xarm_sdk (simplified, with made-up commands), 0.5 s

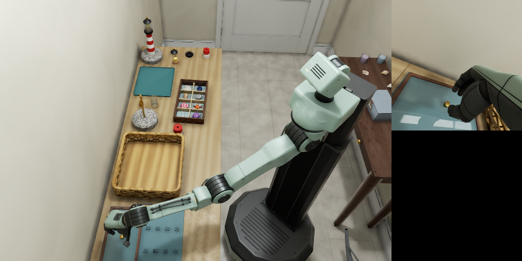R 815 -340 96, 0 0 -100, 42 -91 0, 35, tips 19 29 148, 30 83 150, 8 84 150, -13 48 80. Base. Camera 948 297 1522, -42 -45 -79, -73 69 0
arm.set_servo_cartesian([814.7, -339.9, 96.4, -179.9, -0.1, 25.0])
arm.set_gripper_position(261)
arm.move_thumb(19.4, 29.0, 148.5)
arm.move_index(30.3, 83.2, 149.7)
arm.move_middle(8.2, 83.8, 149.6)
arm.move_ring(-13.4, 48.1, 80.1)
base.move(0.0, 0.0, 0.0)

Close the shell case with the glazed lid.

arm.set_servo_cartesian([812.7, -343.3, 64.3, -179.9, -0.1, 25.0])
arm.move_thumb(19.3, 28.7, 148.5)
arm.move_index(30.3, 83.3, 149.7)
arm.move_middle(8.2, 83.3, 149.8)
arm.move_ring(-13.4, 48.1, 80.3)
base.move(0.2, 0.0, 0.0)
